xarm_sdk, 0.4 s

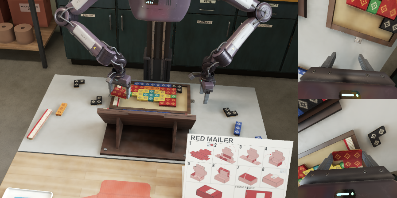R 230 -182 60, 0 0 -100, -32 -95 0, 89. L 201 261 53, 0 -1 -100, -98 -19 0, 72. Base. Camera 1594 49 1204, -76 -4 -65, -8 100 2
right.set_servo_cartesian([229.9, -181.6, 60.1, 179.9, 0.1, -18.8])
right.set_gripper_position(688)
left.set_servo_cartesian([201.0, 261.1, 52.8, 179.8, -0.4, -78.8])
left.set_gripper_position(556)
base.move(0.0, 0.0, 0.0)

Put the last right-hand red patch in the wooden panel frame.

right.set_servo_cartesian([232.2, -115.0, 53.6, 179.9, 0.1, -2.2])
right.set_gripper_position(653)
left.set_servo_cartesian([234.4, 360.8, 46.5, 179.7, -0.1, -75.0])
base.move(0.0, 0.1, 0.0)
